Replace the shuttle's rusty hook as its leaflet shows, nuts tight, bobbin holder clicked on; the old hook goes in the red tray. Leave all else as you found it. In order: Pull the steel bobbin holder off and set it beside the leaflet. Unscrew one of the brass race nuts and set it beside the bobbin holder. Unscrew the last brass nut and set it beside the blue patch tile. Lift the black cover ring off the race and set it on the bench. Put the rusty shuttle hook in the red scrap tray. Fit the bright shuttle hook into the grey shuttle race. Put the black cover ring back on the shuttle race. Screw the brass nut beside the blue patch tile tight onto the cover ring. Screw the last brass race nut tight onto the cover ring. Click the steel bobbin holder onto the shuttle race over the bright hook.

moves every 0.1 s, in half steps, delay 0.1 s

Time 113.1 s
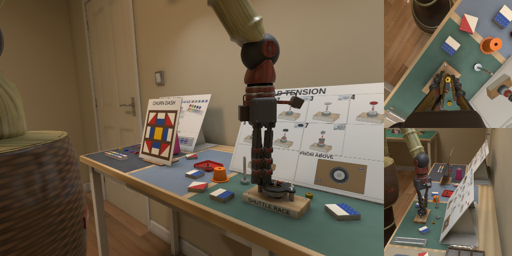C507 R537545378500600500516500599013e471395364

R497496499498620501500
R497496499498622501500
R497496499498622501500
R497496499498622501500
R497496499500622500500
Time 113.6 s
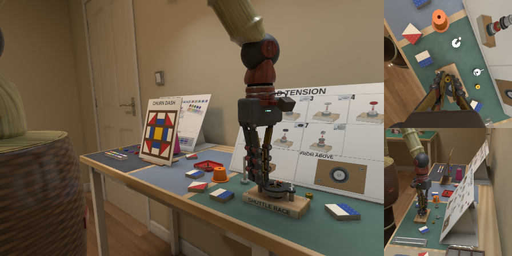C507 R538545378500600500595500530013e471395364

R498496501500620500500
R498496501498620501500
R498496501498622501500
R498496501498622501500
R498496501499622498500
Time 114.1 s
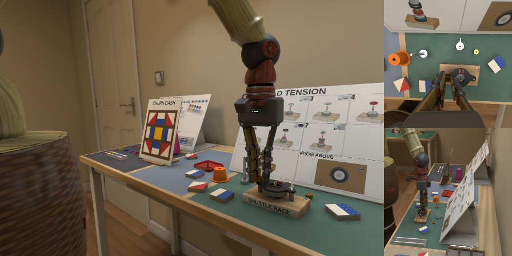C507 R537545378500600500569500428013e471395364

R498498501499622498500
R498498501499622498500
R498498501500620500500
R498498501498620501500
R498498501498622501500
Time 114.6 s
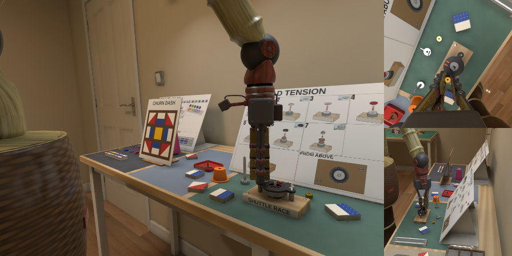C507 R537545378500600500466500406013e471395364

R498498501499622498500
R498498501499622498500
R498498501499622498500
R500498500498622501500
R500498500498620501500
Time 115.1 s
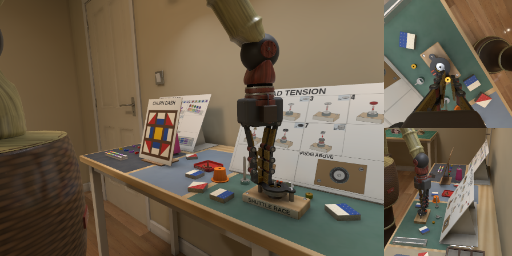C507 R537545378500600500401500489013e471395364

R500498500499620498500
R500498500499622498500
R500498500499614498510
R499498498500578500509
R499496498500530500500
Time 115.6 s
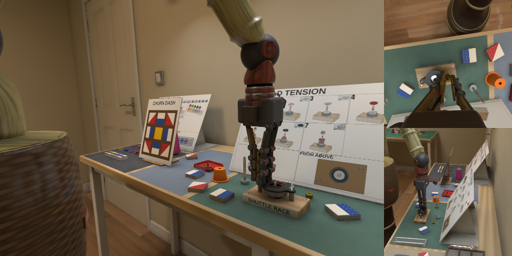C507 R537545378500600500444500583013e471395364

R497496499500462500500
R497496499500408500500
R497498499500382500500
R498498501502378499500
R498498501502378499500
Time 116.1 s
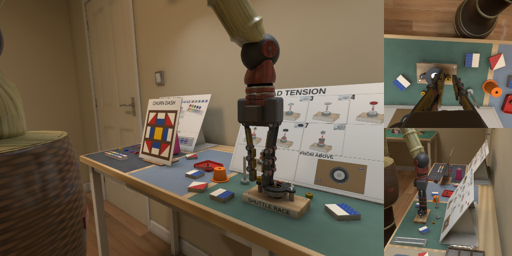C507 R537545378500600500416500555022e471395364

R497498499500376500500
R497498499501376502500
R497496499501378502500
R497496499503378501500
R497496499502378499500
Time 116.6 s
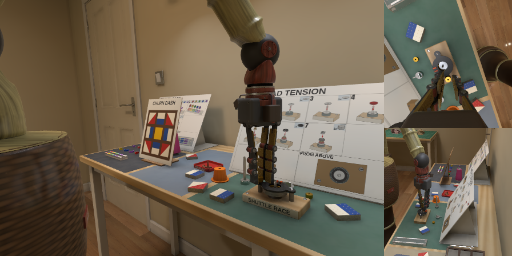C507 R537545378500600500415500448022e471395364

R497498499502378499500
R498498501500378500500
R500496500500378500500
R500496500501378502500
R499496498501378502500
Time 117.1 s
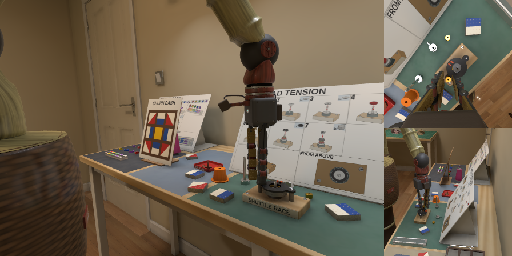C507 R537545378500600500509500400022e471395364

R497498499502376499500
R497496499502376499500
R497496499502378499500
R500496500500378500500
R499498498500378500500
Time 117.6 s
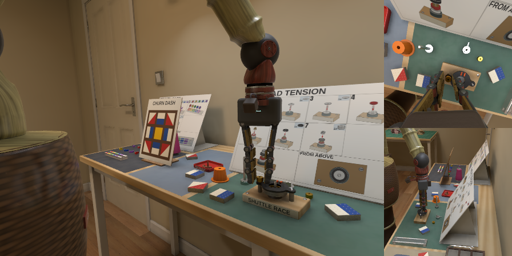C507 R537545378500600500594500465022e471395364

R497496499500378500500
R497496499503378501500
R497496499503378501500
R499498498502378499478
R498496501502378499500
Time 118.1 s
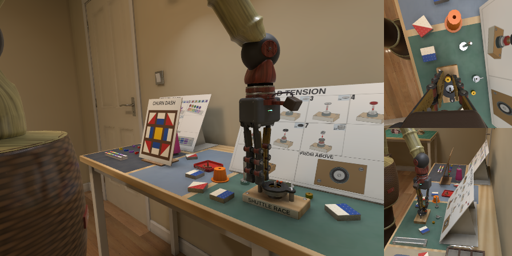C507 R537545378499600500572500569022e471395364

R498496501500386500500
R497496499500426500500
hold
hold
hold
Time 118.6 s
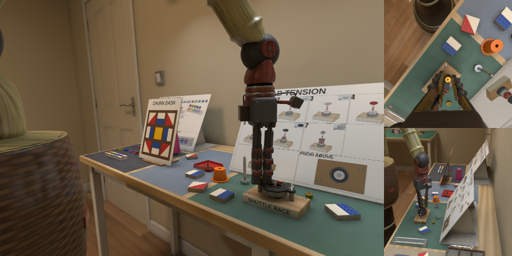C507 R537545378500600500503500600016e471395364

hold
hold
R499496498500548500500
R499496498499598498500
R499496498497620499500
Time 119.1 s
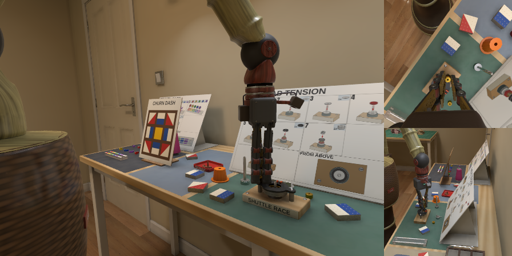C507 R537545378500600500516500599014e471395364

R497496499498620501500
R497496499498620501500
R497496499498622501500
R497496499498622501500
R497496499500622500500
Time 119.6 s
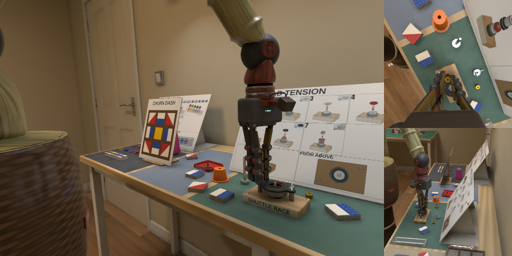C507 R537545378500600500595500530014e471395364

R497496499498622501500
R497498499498622501500
R497498499498620501500
R497498499499620498500
R496498501499622498500
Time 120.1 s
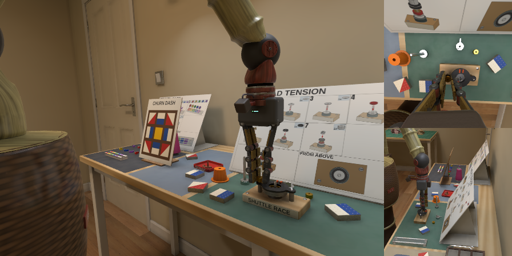C507 R538545378500600500569500428013e471395364

R498498501500622500500
R498498501500622500500
R498498501498622501500
R498498501498622501500
R498498501499620498500
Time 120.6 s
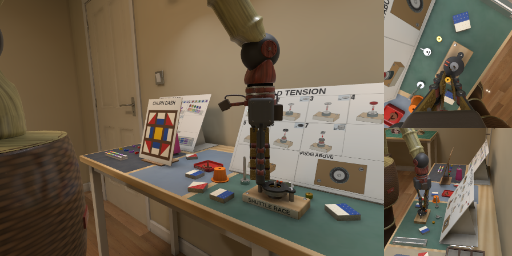C507 R537545378500600500466500406013e471395364

R498498501499620498500
R498498501499622498500
R498498501500622500500
R498498501498622501500
R498498501498622501500
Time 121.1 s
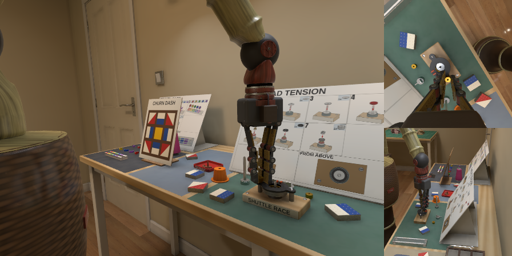C507 R537545378500600500401500489013e471395364

R500498500498622501500
R500498500499620498500
R500498500499614498510
R500498500499578498509
R500498500500530500500
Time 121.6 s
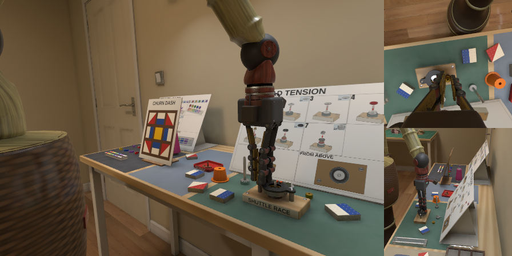C507 R537545378500600500444500583013e471395364

R500498500500462500500
R499498498500408500500
R497498499500382500500
R496498499502378499500
R496498499502378499500
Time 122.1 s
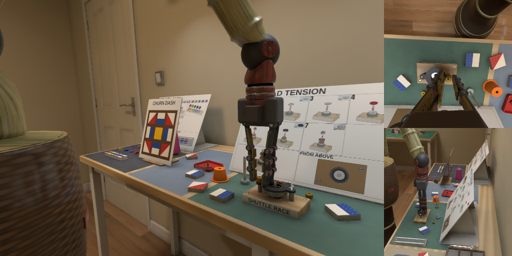C507 R538545378500600500416500555023e471395364

R497498499501378502500
R498496501501378502500
R500498500503378501500
R497498499502378499500
R497498499500378500500
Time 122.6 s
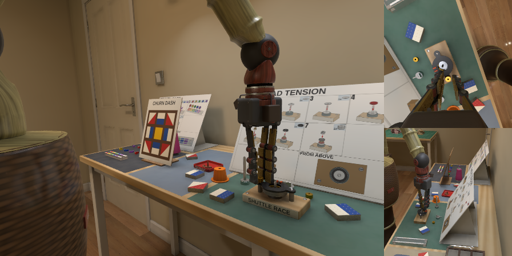C507 R538545378500600500414500449023e471395364

R497496499500378500500
R497496499501378502500
R497496499503378501500
R499498498503378501500
R499496498502378499500
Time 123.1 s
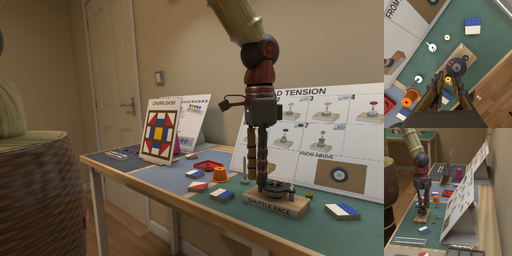C507 R537545378500600500508500400023e471395364

R498496501500378500500
R498496501500378500500
R498498501502380499500
R499496498502380499500
R499496498500386500477
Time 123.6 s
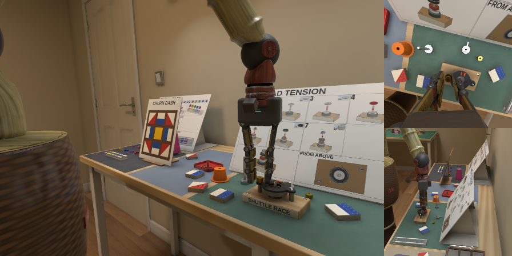C507 R537545378500600500593500463023e471395364

R497496499500422500500
R498498501500470500500
R497498499500536500500
R497498499500592500500
R497496499500618500500
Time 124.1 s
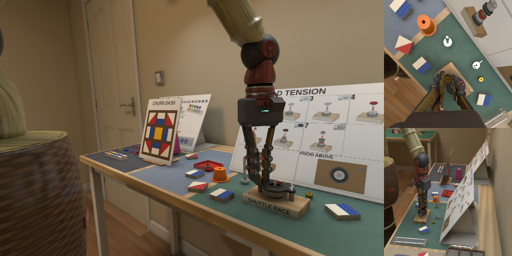C507 R537545378500600500600500508015e471395364

R497496499500622500500
R497496499498622501500
R496496499498622501500
R496496499497622499500
R496496501499622498500
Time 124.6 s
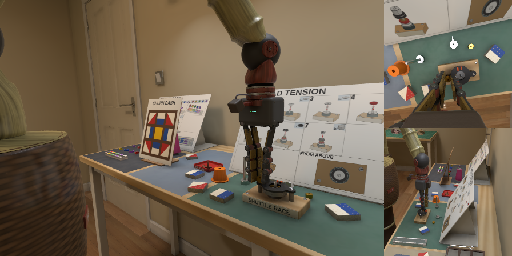C507 R538545378500600500552500415014e471395364

R496498501500622500500
R498498501500622500500
R498498501500622500500
R498498501499624498500
R498498501500624500500
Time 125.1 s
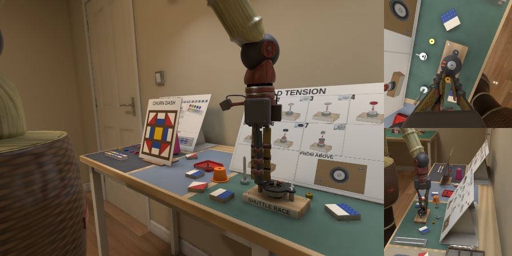C507 R537545378500600500448500415014e471395364

R500498500500622500500
R500498500500624500500
R500496500497624499500
R500496500497624499500
R500496500500622500500
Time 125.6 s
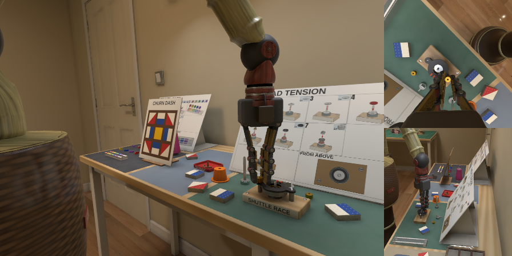C507 R537545378500600500401500510013e471395364

R499496498500624500500
R497496497501618502510
R497496497501580502508
R497496499501538502500
R497496499501514502500
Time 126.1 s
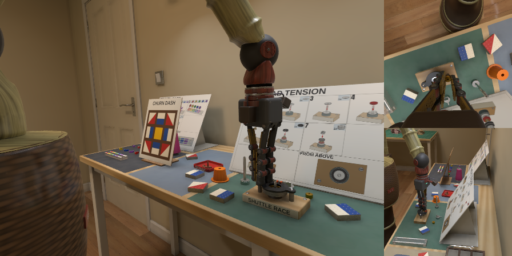C507 R537545378501600500453501588013e471395364

hold
hold
hold
hold
hold
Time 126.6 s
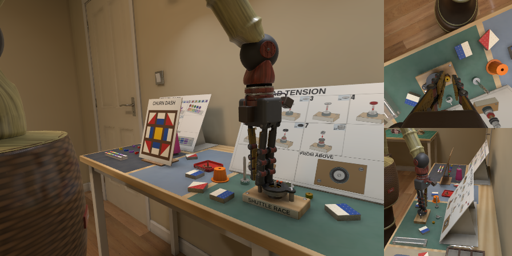C507 R537545378500600500459500591022e471395364

hold
hold
R497484499
R500472500500494500504
R510466499500462500500
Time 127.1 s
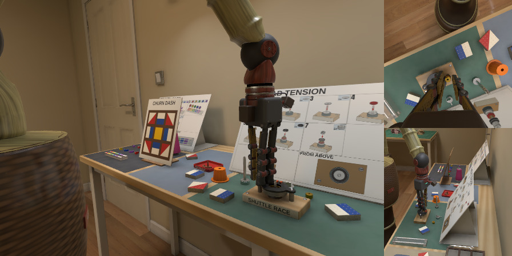C507 R537544378500600500459500591022e471395364

R518474498500426500500
R531480498500408500500
R539488497500402500500
R543492496503400501500
R545496495503400501500
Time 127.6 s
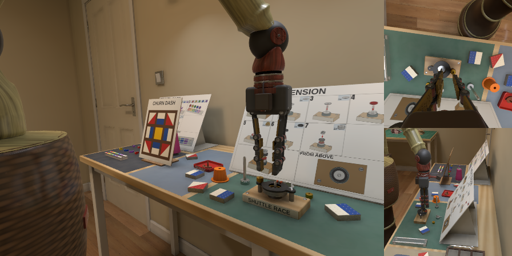C507 R544539378500600500413500550026e471394364

R545496495502402499500
R545498495499402498500
R543500496500400500500
R541504497502400499500
R537510496502400499500
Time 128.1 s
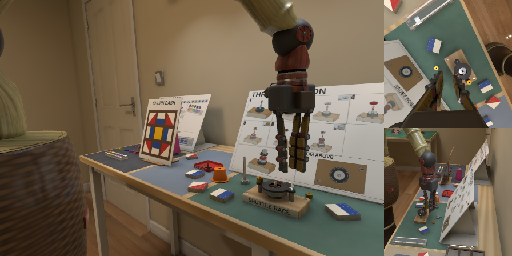C507 R556539377500600500408499462026e478400363

R535512497502400499500
R527518497502400499500
R521522499502402499500
R515528499501406497500
R508530499499414498500
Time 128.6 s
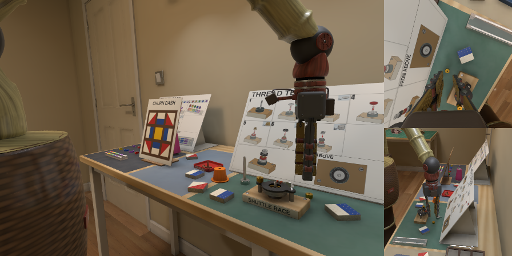C507 R565544376499600500474500403026e485408363

R501522497499446498500
R498508501
R497500499
R497498499500500500500
hold
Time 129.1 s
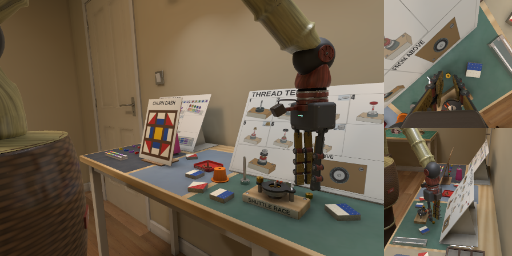C507 R566549376500600500514500401026e487411363

hold
R498510501
R496524499
R496530499
R497524499500500500474
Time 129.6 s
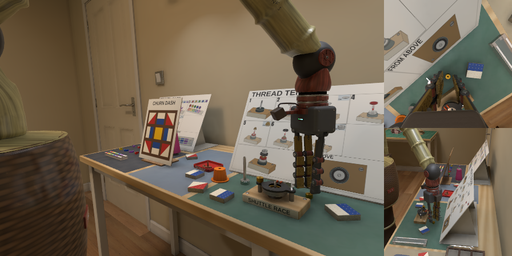C507 R566552376500600500515500401026e488413364

R497514499
R497504499
hold
R498498501
hold
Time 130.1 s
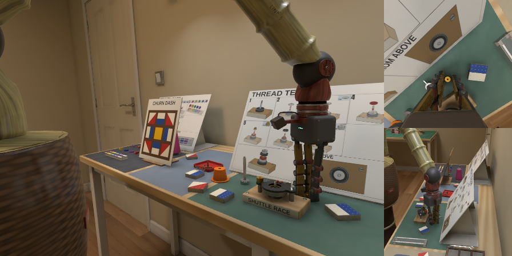C507 R566556376499600500515500401017e489416364

hold
hold
hold
R497486499
R497474499
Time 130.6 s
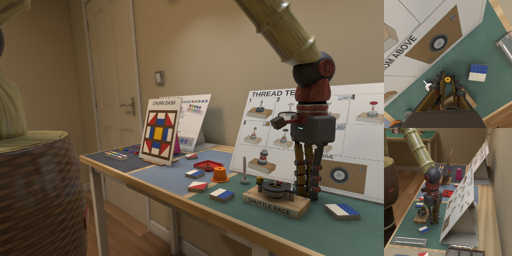C507 R566556376500600500515500401013e489416364

R498466501
R498468501500494500500
R497464499500460500500
R495460497500424500500
R492462496501406502500
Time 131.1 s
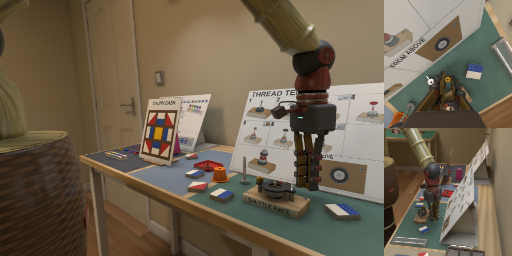C507 R566549376500600500526500403013e487411363

R490466495501402502500
R489468491502402499500
R484472489502402499500
R478476486501402502500
R476480485501402502500
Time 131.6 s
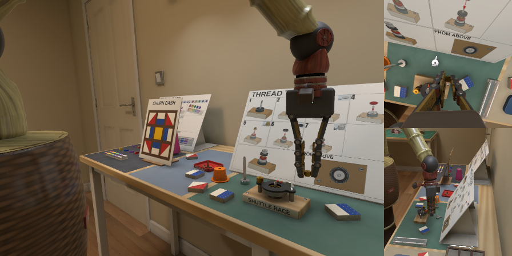C507 R564541374500600500591500459013e483405362

R473486484500402500500
R470490480500402500500
R468494479500402500500
R469496477503402501500
R470500479501402502500
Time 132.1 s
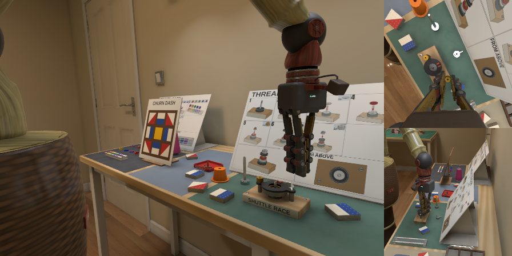C507 R557538369500600500589500546013e478399359

R473504482500402500500
R477510487500404500500
R482514489500412500500
R490512495500444500500
R497506499
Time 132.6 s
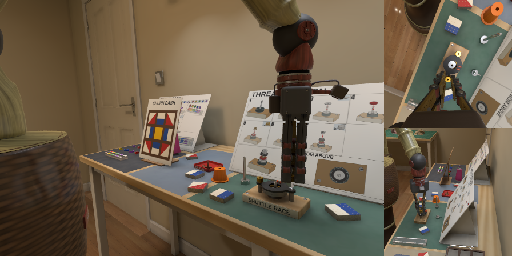C507 R551541365500600500522500597013e476398357

R498502501
R498498501500500500500
hold
R497496499
hold
hold
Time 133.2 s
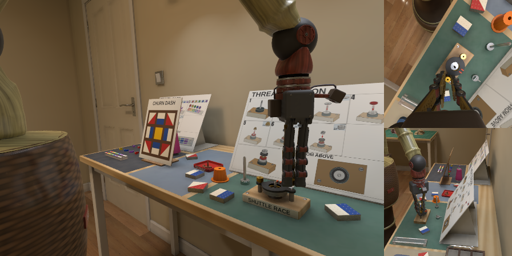C507 R550542365500600499513501599013e477398357

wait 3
R498500501
R499502503
R499504503
R498504501
R497504499
hold
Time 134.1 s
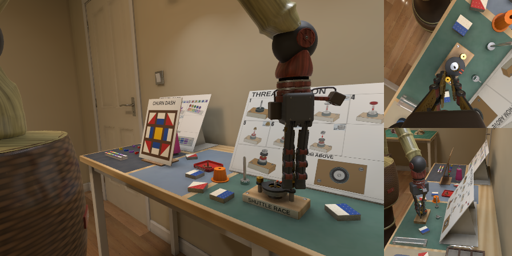C507 R551544365500600499513501599013e477399357

R498498501502500499500
R499498503
R496500501
hold
R496500501
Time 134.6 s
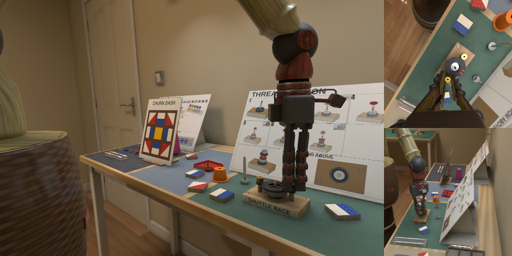C507 R551544365500600500513500599013e478400357

R498502501
hold
hold
R498502501500548500500
R498502501500598500500
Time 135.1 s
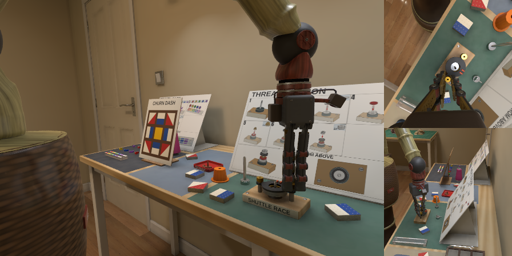C507 R551544365500600500516500599013e478400357

R498502501498620501500
R496502501498622501500
R496502501497624499500
R496502501497624499500
R496502501500622500500
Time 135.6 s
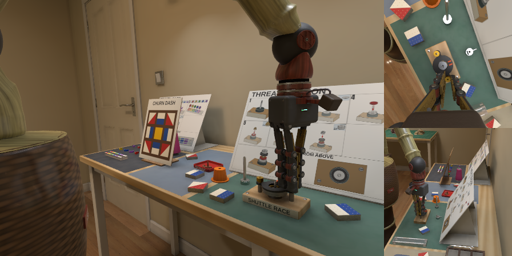C507 R551544365500600500595500532013e478400357

R496502501500622500500
R497502503500622500500
R497502503500622500500
R497502503500624500500
R497502503500624500500
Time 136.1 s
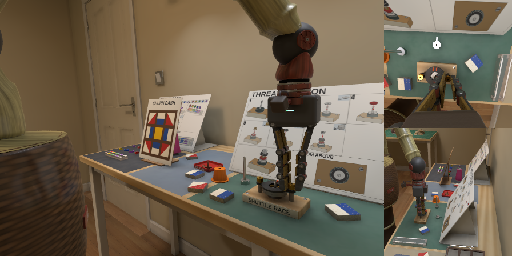C507 R551544364500600500571500429013e478400357

R497504503500622500500
R497504503498622501500
R497504503498624501500
R497504503499624498500
R499504503499622498500
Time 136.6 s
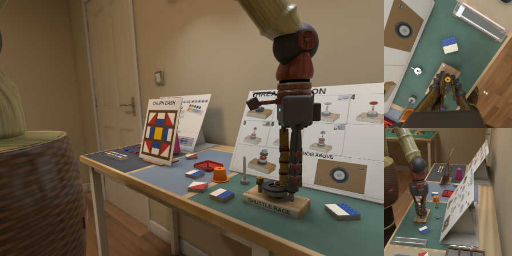C507 R550545364499600500468500405013e478400357

R499504503499622498500
R499504503500622500500
R499504503499624498500
R499504503499624498500
R499504503499622498500
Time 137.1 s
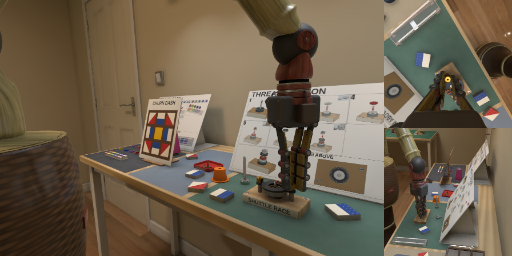C507 R550545365500600500401500487013e478400357

R499504503499622498500
R499504503499622498500
R499504503499624498500
R499504503499616498510
R498504501500578500509
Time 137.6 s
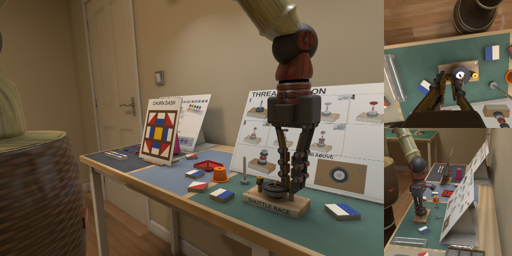C507 R550545365500600500444500583013e478400357

R498504501500530500500
R498502501500464500500
R498502501500410500500
R496498501502382499500
R494498500502376499500
